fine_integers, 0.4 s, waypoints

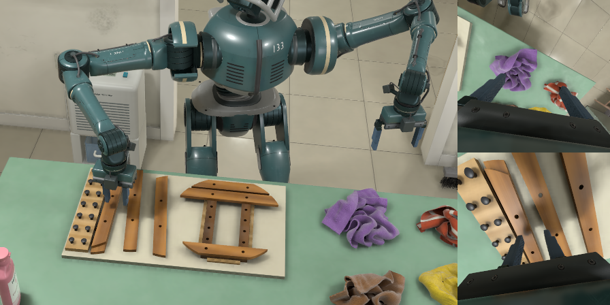R 399 -440 852, 0 1 -100, 36 93 1, 41. L 437 338 1018, 0 0 -100, 0 100 0, 110. Base. Camera 1766 -457 2218, -73 18 -66, 18 98 6
39891,-43950,85168,5707,30866,89,4133,43744,33830,101808,-7,31411,-8,11000,0,0,0

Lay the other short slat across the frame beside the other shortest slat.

39844,-46204,85152,4092,31169,-6,4133,43749,33823,101804,-2,31414,-5,11000,0,-11,0
